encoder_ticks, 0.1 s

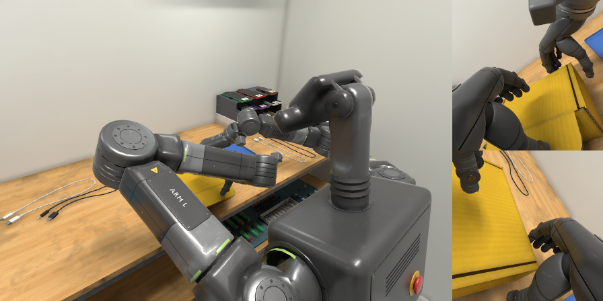R joints 97 39 -71 99 76 -59 14, 597 -66 876, 12 13 -98, 68 71 18, 76, tips 15 1 124, 21 92 125, 4 93 125, -12 93 122, -28 94 108. L joints 132 14 -101 131 52 -103 120, 466 6 924, 47 3 -88, -88 -7 -47, 80, tips 16 1 124, 21 -94 126, 4 -94 126, -13 -95 122, -27 -92 108. Torso joints 135. Base. Camera -66 422 1384, 67 -58 -47, -65 -76 3
3147,2492,1245,3179,2914,1372,2206,76,15,1,124,21,92,125,4,93,125,-12,93,122,-28,94,108,3548,2205,898,3539,2638,877,3415,80,16,1,124,21,-94,126,4,-94,126,-13,-95,122,-27,-92,108,135,0,0,2048

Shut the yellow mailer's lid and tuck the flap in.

3140,2496,1241,3194,2901,1378,2220,76,15,1,124,21,92,125,4,93,125,-12,93,122,-28,94,108,3534,2143,808,3575,2543,820,3522,80,15,1,124,21,-94,126,4,-94,126,-13,-95,122,-28,-96,106,134,0,0,2048
